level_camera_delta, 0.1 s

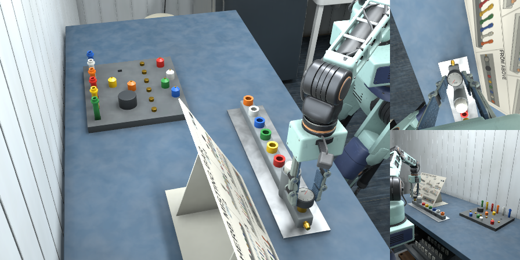R 230 743 716, 0 100 0, -97 0 -24, 42. Base. Camera 834, 0 62 78, 100 1 0

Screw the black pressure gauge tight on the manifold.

R501499499499512500495 B500500500
